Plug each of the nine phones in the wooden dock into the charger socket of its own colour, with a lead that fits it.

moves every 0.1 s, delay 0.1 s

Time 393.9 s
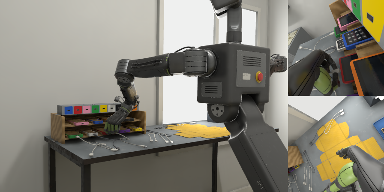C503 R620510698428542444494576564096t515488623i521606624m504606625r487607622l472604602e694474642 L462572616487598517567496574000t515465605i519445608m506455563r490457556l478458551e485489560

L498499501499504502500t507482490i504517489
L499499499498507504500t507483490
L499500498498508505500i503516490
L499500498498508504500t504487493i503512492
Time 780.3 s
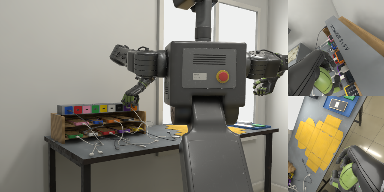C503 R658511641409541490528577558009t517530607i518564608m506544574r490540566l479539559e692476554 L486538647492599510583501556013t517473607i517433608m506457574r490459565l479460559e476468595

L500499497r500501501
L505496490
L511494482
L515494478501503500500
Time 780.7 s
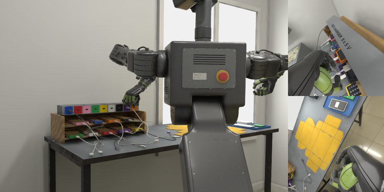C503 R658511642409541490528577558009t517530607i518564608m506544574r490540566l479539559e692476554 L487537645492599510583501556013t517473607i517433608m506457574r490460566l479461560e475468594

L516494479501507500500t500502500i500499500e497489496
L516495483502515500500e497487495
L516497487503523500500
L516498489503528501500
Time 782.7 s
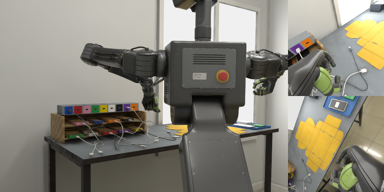C503 R658511641409541490529577558009t517530607i518564608m506544574r490540566l479539559e692476554 L524543623538592505519497402015t517474607i517432608m506457574r490460566l479461560e445470571

L513506495501527496500e493509493
L511505495501523496500e498503498
L509504495500518497500e501499502
L508502496500515497500e502501503
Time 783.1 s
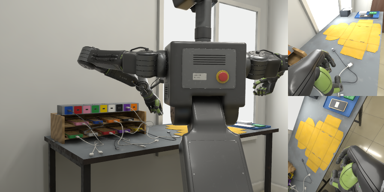C503 R658511641409541490529577558009t517530607i518564608m506544574r490540566l479539559e692476554 L530546621542590491481499402015t517474607i517432608m506457574r490460566l479461560e442475568

L506503497500512498500e503502504
L503501498501507499500e501501502
hold
hold
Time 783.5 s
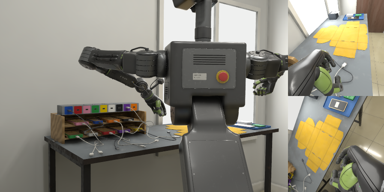C503 R658511641409541490528577558009t517530607i518564608m506544574r490540566l479539559e692476554 L533547620543589485467500406015t517474607i517432608m506457574r490460566l479461560e443475569

hold
B501498502
B502491509
B505482519
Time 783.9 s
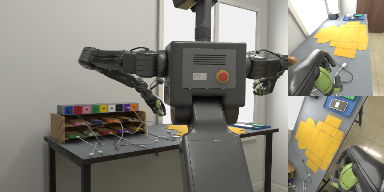C503 R658511642410541490528577558009t517530607i518564608m506544574r490540566l479539559e692476555 L533547620543589486468500405015t517474607i517432608m506457574r490460566l479461560e443475569

B508472530
B511464538
B514457545
B516451552
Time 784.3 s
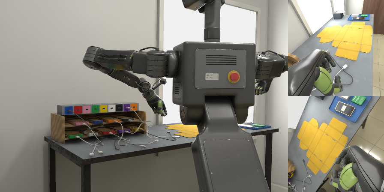C503 R658511656411541481523576560009t517530607i518564608m506544574r490540566l479539559e699476570 L536547621544589490477500403015t517474607i517432608m506457574r490460566l479461560e450475563

B518447557
B519445559
B519444560
B518445560
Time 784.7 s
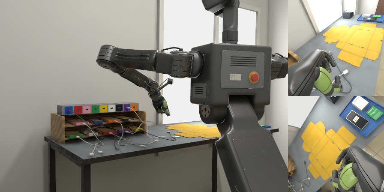C503 R655511684417541463510577563009t517530607i518564608m506544574r490540566l479539559e712476611 L541547626545589499497500400015t517474607i517432608m506457574r490460566l479461560e470475551

B518447558
B516451553
B514456547
B512462540
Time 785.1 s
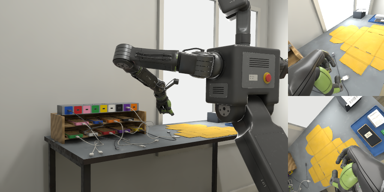C503 R648512705423541451500577564009t517530607i518564608m506544574r490540566l479539559e715476637 L545547630545589505512500401015t517474607i517432608m506457574r490460566l479461560e484475546

B510470533
B507478523
B503488513
hold
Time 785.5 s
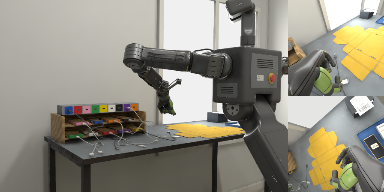C503 R642512717428541444494577564009t517530607i518564608m506544574r490540566l479539559e716476658 L546547633544589509521500402015t517474607i517432608m506457574r490460566l479461560e494475542

hold
hold
hold
hold
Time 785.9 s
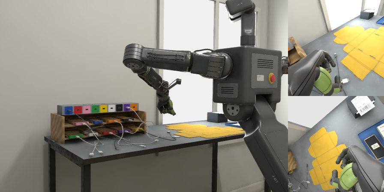C503 R641511716428542444494576564009t517530607i518564608m506544574r490540566l479539559e716476659 L546547632544589510521500402015t517474607i517432608m506457574r490460566l479461560e495475542

hold
hold
hold
hold
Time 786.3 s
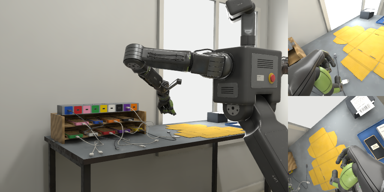C503 R642511716428541444494577564009t517530607i518564608m506544574r490540566l479539559e716476659 L546547633544589510521500402015t517474607i517432608m506457574r490460566l479461560e495475543

hold
L500510499
L500522500
L500531500
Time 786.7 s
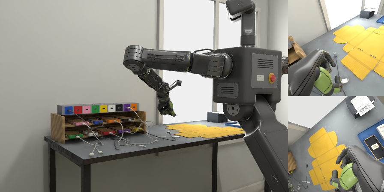C503 R642511716428541444494577564009t517530607i518564608m506544574r490540566l479539559e716476659 L546552633544589509521500402015t517474607i517432608m506457574r490460566l479461560e495478544

L500534499
L500532498
L500528499
L500523499
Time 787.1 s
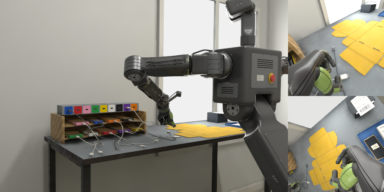C503 R642511716428541444494577564009t517530607i518564608m506544574r490540566l479539559e716476659 L546565633544589509521500402015t517474607i517432608m506457574r490460566l479461560e495487545

L500518499
L499510499
hold
hold
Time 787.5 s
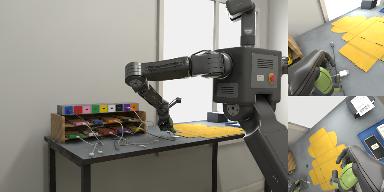C503 R642511716428541444494577564009t517530607i518564608m506544574r490540566l479539559e716476659 L546571633544589510521500402015t517474607i517432608m506457574r490460566l479461560e496494546

hold
L503501500499502505500
L505504500498504510500
L507505500498505513500
L507505500498504514500
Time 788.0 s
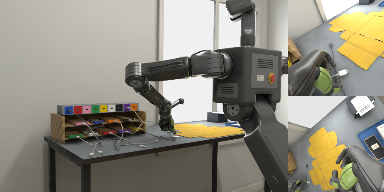C503 R642511716428541444494577564009t517530607i518564608m506544574r490540566l479539559e716476659 L547573633535593506517500402015t517474607i517432608m506457574r490460566l479461560e496494549

L507506500499504513500
L506508500499504511500
L503509499499502507500e504504513
L501509499e502503507
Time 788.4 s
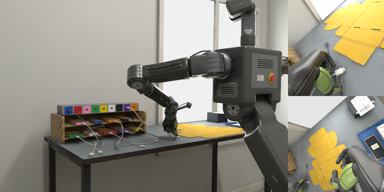C503 R642511716428541444494577564009t517530607i518564608m506544574r490540566l479539559e716476659 L549577634518598502511500401015t517474607i517432608m506457574r490460566l479461560e498496555

L500508499
L500506498
L499503498
hold
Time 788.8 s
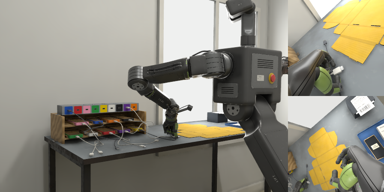C503 R642511716428541444494577564009t517530607i518564608m506544574r490540566l479539559e716476659 L549579634517599502511500401015t517474606i517432608m506457574r490460566l479461560e498497557

hold
hold
L499501499t501495500i500505500
hold
Li500505500
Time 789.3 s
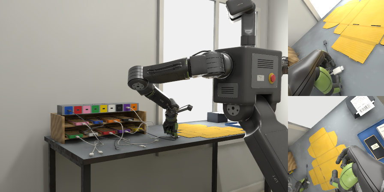C503 R642511716428541444494577564009t517530607i518564608m506544574r490540566l479539559e716476659 L549579634517599502512500401011t518472606i518435608m506457574r490460566l479461560e498497557

L500501498i501505500
hold
Lt500498500i501505500
Lt500497501i500505501
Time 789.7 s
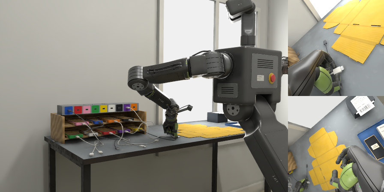C503 R642511716428541444494577564009t517530607i518564608m506544574r490540566l479539559e716476659 L549579634517599502512500401006t518470606i519440608m506457574r490460566l479461560e498497557

Lt500499500i499500500
Lt500497499i500503498m500500499r500500499l500500499
Lt501493497i502506496m500500497r500500497l501500497
Lt501491496i502510495
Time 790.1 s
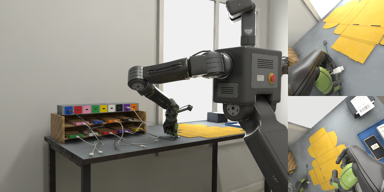C503 R642511716428541444494577564009t517530607i518564608m506544574r490540566l479539559e716476659 L549579634517599502511500401004t518468606i518441607m506456573r490460565l479461559e498497557

L499497498m500500497r500500497l501499497
L500493498t500490496i501512495m500500497r500500497l501500497
L500489499t500492496i501510495m500500497l500500498
L500487499t500495498i502507497m500500497r500500497l500500498
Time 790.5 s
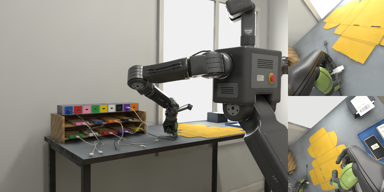C503 R642511716428541444494577564009t517530607i518564608m506544574r490540566l479539559e716476659 L549578633517599502512500401004t518467606i518441608m506456569r491460561l479461555e498497557

L500484499t499496498i501506497m500500497r500500497l500500498
L499484499m500500497l500499498
L499490499t500496498m500500497r499499498l500499498
L500496499m500500497
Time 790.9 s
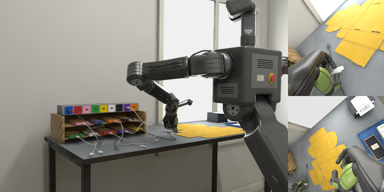C503 R642511716428541444494577564009t517530607i518564608m506544574r490540566l479539559e716476659 L549572634517599502512500401004t518467606i518441608m506456566r491460558l479460553e497493556

hold
L500499499m500499499r500499499l500499499
L499499498t500495497i502507496r500498499
L495495498500495500500t500491495i502511494
L490490498501490500500t501488494i503513492
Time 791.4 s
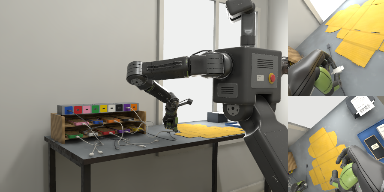C503 R642511716428541444494577564009t517530607i518564608m506544574r490540566l479539559e716476659 L549571633517599502512500401004t518467606i518441608m506456563r490459557l478459552e497492556

L486487497501486500500t501487494i503514492
L483484496500482500500
L479480496501478500500r500499499
L476477496501474500500e498492494
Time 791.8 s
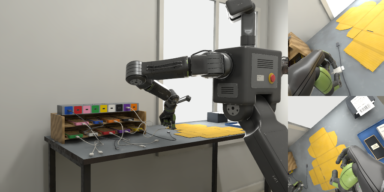C503 R642511716428541444494577564009t517530607i518564608m506544574r490540566l479539559e716476659 L543566633516599506532500405004t518467607i518441608m506455563r490458556l478459551e496492552

L473475495501472500500t501486492i503515491
L473474496501472500500t502483490i504517489
L473474496500471500500t502481489i504519487
L472475495500471501500t502478487i505521485
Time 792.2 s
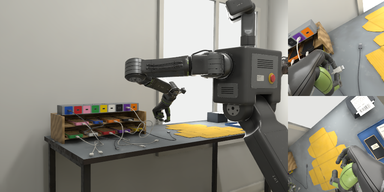C503 R642511716428541444494577564009t517530607i518564608m506544574r490540566l479539559e716476659 L532556632513598514567502426004t518467607i519441608m506455563r490457556l478459551e496488549

L473475495500471501500t502476485i506523483
L473474496501471501500t502474483i506525481
L472475496501471501500i506525480
L471477496500471500500t502476485
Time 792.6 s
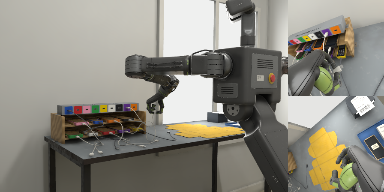C503 R642511716428541444494577564009t517530607i518564608m506544574r490540566l479539559e716476659 L519545630505598518593502463002t519465605i518441609m506455563r490457556l478459551e496485551

L469481495500471500500e503490511
L468485495500471501500
L466490495500472501500t502478487i506525481m500499499
L465493495500472501500t501482490i505522484m500499498r500499499l500499499
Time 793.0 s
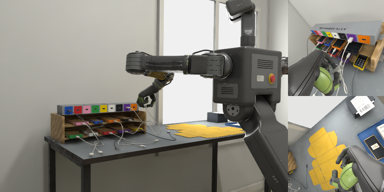C503 R642511716428541444494577564009t517530607i518564608m506544574r490540566l479539559e716477659 L505536628496598519600503507002t518465605i518441609m506455563r490457556l478459551e497481555

L465499495500471501500t500487494i504518488m500499498r499499498l500499498e504491514
L466504497500472501500t500491496i503515491l500499499e506485518
L469508507500480501500t500489495i503516490r499500500e507492520
L474511517500488501500i503515490m500500501r500500501
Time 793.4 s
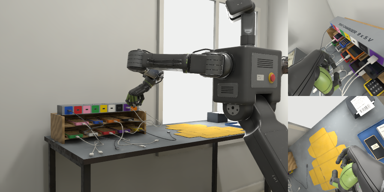C503 R642511716428541444494576564009t517530607i518564608m506544574r490540566l479539559e716476659 L490536627488598515587503549003t518466606i518441609m506454561r490456554l478458550e498477560

L480508520t501487493i502517488
L485505519t502484492i503519486m500501501l501501501
L488503515t503482490i504521484
L490502512
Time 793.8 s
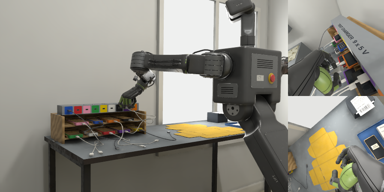C503 R642511716428541444494577564009t517530607i518564608m506544574r490540566l479539559e716476659 L479540637486598513582504558003t517466605i519441609m506455562r490456555l478458550e502480571

L495501506t502485493i504519487
L499500501t501489496i503515490l500499500
Lt501490496
hold
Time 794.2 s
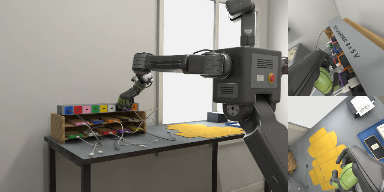C503 R642511716428541444494577564009t517530607i518564608m506544574r490540566l479539559e716476659 L478541639486598513582504558003t517466606i519441609m506455562r490456556l478458551e503480573

hold
L500499498500499500500
hold
L500499499
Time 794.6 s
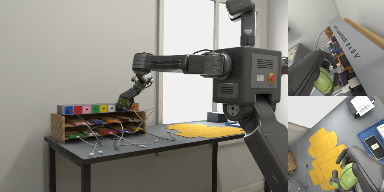C503 R642511716428541444494577564009t517530607i518564608m506544574r490540566l479539559e716476659 L478541639486598513581504558003t517466606i520441609m506455562r490456555l478457551e503480573

hold
hold
L497499500497498499500
L493499502493496499500
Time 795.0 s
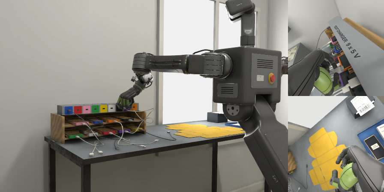C503 R642511716428541444494577564009t517530607i518564608m506544574r490540566l479539559e716476659 L478541639486598513581504558003t517466606i520441609m506455562r490456555l478457551e503480573

L493499504492496499500
L494499503493496499500
L495499502
L496499501499499501500
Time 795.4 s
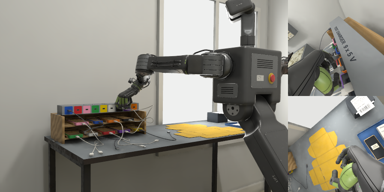C503 R642511717428541444494577564009t517530607i518564608m506544574r490540566l479539559e716476659 L475541641487599501577509563003t517466606i520441609m506455562r490456555l478457551e509481582

L498499500t502489496l501501500
hold
hold
hold
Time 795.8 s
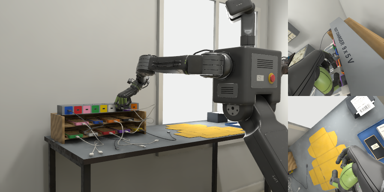C503 R642511716428541444494577564009t517530607i518564608m506544574r490540566l479539559e716476659 L474541641487599501577510563003t517467606i520442609m506455562r490456555l478458551e509481582

hold
hold
hold
hold
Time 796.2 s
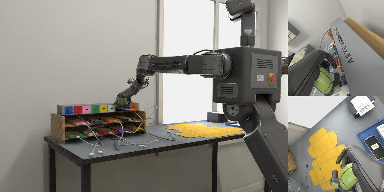C503 R642511716428541444494577564009t517530607i518564608m506544574r490540566l479539559e716476659 L474541642486599501577510563003t517467606i520442609m506455562r490456555l478458551e509481583

hold
hold
hold
L499498499502500498500
L499498500503500496500
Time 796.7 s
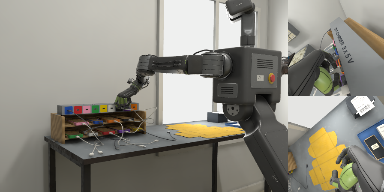C503 R642511716428541444494577564009t517530607i518564608m506544574r490540566l479539559e716476659 L474541641486599501577510563003t517467606i520442609m506455562r490456555l478458551e509481582

L499498501503500495500t503489495
L498499501503500495500
L498499501503500495500
L498499501503499496500
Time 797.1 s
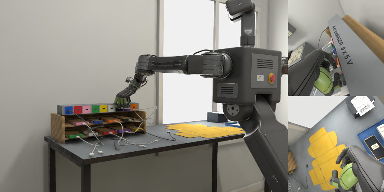C503 R642511716428541444494577564009t517530607i518564608m506544574r490540566l479539559e716476659 L474541642493600505577502563004t518467606i520442609m506455562r490456555l478458551e508481581

L498499501t502487494i502515489
L498499501501499499500t502484493i502518487
L498499501500499500500t503482491i504520485
Lt504479489i505521483
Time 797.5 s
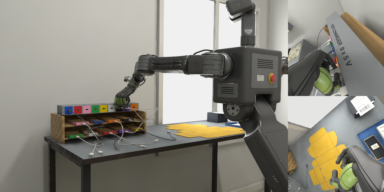C503 R642511716428541444494577564009t517530607i518564608m506544574r490540566l479539559e716476659 L473540643497600507577497564004t518467606i518442608m506455562r490456555l478458551e508481581

Lt505477487i506523481
Lt505475485i507525479
L498499500500500501500t504476486i506524480
L497499501499503504500t504481490i505521484
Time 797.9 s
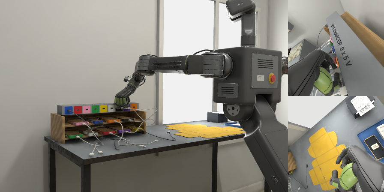C503 R642511716428541444494577564009t517530607i518564608m506544574r490540566l479539559e716476659 L473541643497600507576498564003t518467606i518442608m506455562r490456555l478458551e509482582

L497499502497505508500t503483492i504518486
L497498502498504506500t504485494i504517488
Lt504487495i504516489
Lt504488495i503515489
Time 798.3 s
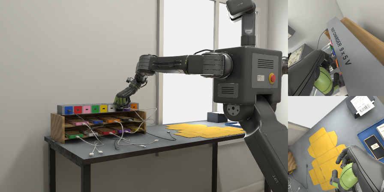C503 R642511716428541444494577564009t517530607i518564608m506544574r490540566l479539559e716476659 L473541643490599504579505561003t517467606i518442608m506455562r490456555l478458551e509481582

Li504514490
Lt504489495i503514490
Lt504489496
L497499503500498500500t505482491i505520485m500500501r500501501l500500501
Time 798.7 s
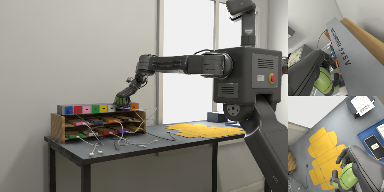C503 R642511716428541444494577564009t517530607i518564608m506544574r490540566l479539559e716476659 L473541643490599504580506560004t517467606i518442608m506455562r490456555l478458551e509481582

L496499505500495500500t505475486i506525479
L496499507500492500500t506475485
L496499509500490500500t507474484i507525478
L495499510500492500500r500499499
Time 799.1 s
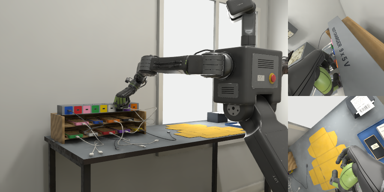C503 R642511716428541444494577564009t517530607i518564608m506544574r490540566l479539559e716476659 L472541644490599503575506566003t515466606i518442608m506455563r490457556l478458551e512482586

L495499510500495500500
L495499508t507475483i506526480l501500499
hold
hold
